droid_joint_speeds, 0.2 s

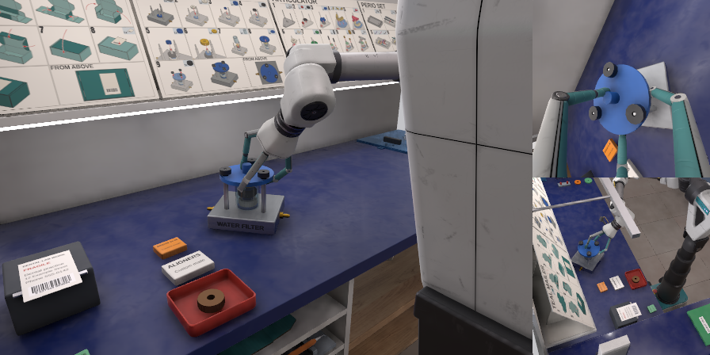R joints 70 54 -80 119 -145 73 71, 606 -173 115, 69 -1 -72, -72 1 -69, 49, tips 0 -30 198, 24 18 197, -26 18 197. Torso joints 451. Base. Camera -56 272 408, 75 -56 -35, -60 -80 -2

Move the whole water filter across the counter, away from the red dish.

[0.04, -0.09, 0.04, -0.17, 0.05, -0.02, -0.10, 0.80, 0.000, 0.000, 0.000, -0.021, 0.013, -0.005, 0.014, 0.008, -0.004, 0.001, 0.000, 0.000, 0.00]
